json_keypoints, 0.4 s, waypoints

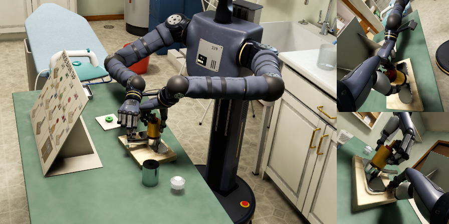R 604 49 35, 42 32 -85, 67 53 52, 0, tips 16 48 121, 24 51 126, 6 51 125, -10 41 63, -21 40 57. L 573 131 105, 0 0 -100, -1 100 0, 50, tips 15 -15 125, 24 -79 125, 6 -79 125, -10 -40 66, -21 -39 59. Camera 1540 1027 919, -66 -57 -50, -68 73 6
{"right": {"points": [554.2, 10.8, 137.1, 597.8, 43.4, 29.7, 611.2, 53.9, 40.2], "thumb": [15.5, 48.0, 121.3], "index": [24.2, 51.4, 125.8], "middle": [6.4, 50.6, 124.7], "ring": [-9.6, 40.9, 62.8], "little": [-21.0, 39.8, 57.1]}, "left": {"points": [573.4, 131.0, 224.5, 573.1, 166.1, 104.6, 573.9, 96.5, 104.5], "thumb": [14.7, -14.5, 124.7], "index": [23.6, -79.2, 125.3], "middle": [6.2, -79.0, 125.5], "ring": [-9.9, -40.1, 65.8], "little": [-21.0, -39.5, 59.1]}}

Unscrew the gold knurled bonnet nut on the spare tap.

{"right": {"points": [558.5, 11.5, 121.4, 599.4, 42.7, 12.5, 613.1, 53.3, 22.6], "thumb": [16.1, 47.5, 121.7], "index": [22.3, 45.8, 123.7], "middle": [5.8, 44.1, 122.9], "ring": [-9.7, 41.1, 61.9], "little": [-20.6, 39.8, 57.2]}, "left": {"points": [576.3, 130.2, 222.8, 601.4, 153.7, 102.7, 549.9, 107.0, 102.9], "thumb": [14.6, -14.6, 124.7], "index": [23.6, -79.3, 125.3], "middle": [6.1, -78.8, 125.5], "ring": [-9.9, -40.2, 65.5], "little": [-21.4, -39.5, 58.4]}}
